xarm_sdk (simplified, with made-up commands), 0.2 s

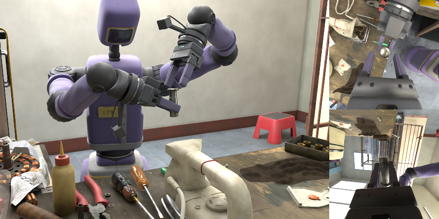R 485 116 156, -14 89 -43, -95 -24 -19, 20. L 469 128 214, 38 -42 -82, -88 -44 -18, 45. Camera 1248 -45 339, -96 18 -23, 18 98 1
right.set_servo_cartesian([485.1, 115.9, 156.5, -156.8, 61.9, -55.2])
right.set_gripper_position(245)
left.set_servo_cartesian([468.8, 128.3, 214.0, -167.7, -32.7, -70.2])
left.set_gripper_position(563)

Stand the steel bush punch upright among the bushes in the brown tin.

right.set_servo_cartesian([485.1, 115.7, 156.9, -156.7, 61.9, -55.2])
right.set_gripper_position(123)
left.set_servo_cartesian([473.6, 122.0, 201.3, -167.8, -32.3, -69.7])
